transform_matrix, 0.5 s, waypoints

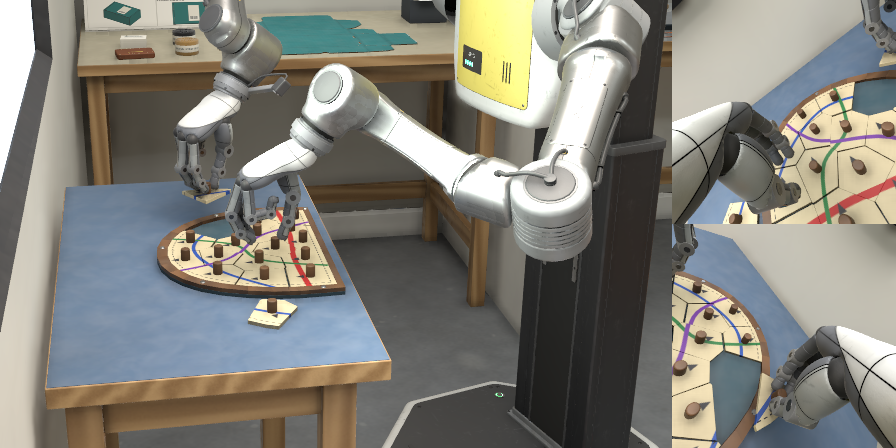R 600 -102 70, 0 -1 -100, 98 22 -1, 7, tips 16 38 134, 25 61 135, 7 61 135, -10 45 64. L 594 139 71, -1 -1 -100, -96 27 0, 30, tips 15 -27 134, 26 -74 135, 7 -74 135, -11 -44 71. Base. Camera 1172 1552 679, -41 -84 -36, -90 44 1
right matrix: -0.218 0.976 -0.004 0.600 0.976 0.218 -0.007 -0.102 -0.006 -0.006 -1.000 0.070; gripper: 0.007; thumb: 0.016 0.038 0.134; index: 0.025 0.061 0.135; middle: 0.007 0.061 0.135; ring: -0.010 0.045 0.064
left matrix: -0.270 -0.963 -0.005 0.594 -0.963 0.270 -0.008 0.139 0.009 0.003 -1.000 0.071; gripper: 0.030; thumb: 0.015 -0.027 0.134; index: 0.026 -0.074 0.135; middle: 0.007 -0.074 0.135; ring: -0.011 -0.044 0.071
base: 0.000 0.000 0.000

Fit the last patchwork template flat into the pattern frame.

right matrix: -0.552 0.834 -0.010 0.580 0.834 0.552 0.001 -0.065 0.006 -0.008 -1.000 0.048; gripper: 0.000; thumb: 0.016 0.042 0.133; index: 0.025 0.059 0.134; middle: 0.007 0.057 0.134; ring: -0.010 0.045 0.065
left matrix: 0.268 -0.964 0.001 0.633 -0.964 -0.268 0.002 0.252 -0.002 -0.002 -1.000 0.058; thumb: 0.015 -0.028 0.134
